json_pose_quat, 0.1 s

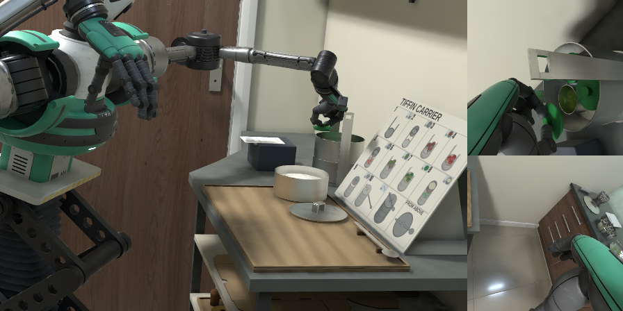R 327 -334 312, -1 0 -100, 98 -18 -1, 96, tips 15 -12 123, 21 106 124, 4 106 125, -13 107 122, -28 104 102. L 495 599 145, -46 33 -83, -64 -77 5, 3, tips 17 -33 107, 19 -57 107, 7 -44 66, -10 -42 58, -21 -41 53. Base. Camera 838 -1458 535, -26 94 -23, 95 29 8
{"right": {"position": [0.327, -0.334, 0.312], "rotation": [0.005, -0.768, -0.640, 0.003], "gripper": 0.096, "thumb": [0.015, -0.012, 0.123], "index": [0.021, 0.106, 0.124], "middle": [0.004, 0.106, 0.125], "ring": [-0.013, 0.107, 0.122], "little": [-0.028, 0.104, 0.102]}, "left": {"position": [0.495, 0.599, 0.145], "rotation": [0.076, -0.896, 0.333, 0.286], "gripper": 0.003, "thumb": [0.017, -0.033, 0.107], "index": [0.019, -0.057, 0.107], "middle": [0.007, -0.044, 0.066], "ring": [-0.010, -0.042, 0.058], "little": [-0.021, -0.041, 0.053]}, "base": [0.000, 0.000, 0.000]}

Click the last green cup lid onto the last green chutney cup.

{"right": {"position": [0.327, -0.335, 0.311]}, "left": {"position": [0.514, 0.611, 0.144], "rotation": [0.077, -0.895, 0.334, 0.286], "gripper": 0.000, "thumb": [0.018, -0.038, 0.105], "index": [0.020, -0.051, 0.104], "middle": [0.007, -0.044, 0.064], "ring": [-0.010, -0.042, 0.057]}}
